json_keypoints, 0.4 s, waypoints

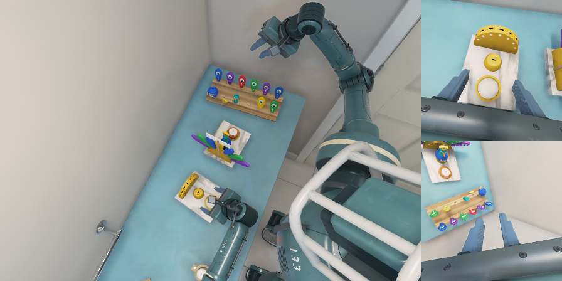R 396 -473 410, 56 1 -83, 83 1 56, 28. L 379 -45 74, 65 -12 -75, -18 -98 -1, 78. Base. Camera 253 124 1163, 19 -32 -93, -91 -42 -4
{"right": {"points": [329.4, -474.5, 509.7, 376.5, -473.1, 396.7, 416.1, -472.5, 423.4]}, "left": {"points": [301.9, -31.4, 165.0, 370.4, -93.4, 74.1, 388.4, 2.9, 74.8]}, "base": [0.0, 0.0, 0.000]}

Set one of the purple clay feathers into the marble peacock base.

{"right": {"points": [350.2, -487.7, 463.8, 373.5, -503.7, 344.7, 414.9, -485.3, 359.9]}, "left": {"points": [302.0, -31.2, 165.2, 370.3, -93.5, 74.3, 388.6, 2.8, 74.9]}}
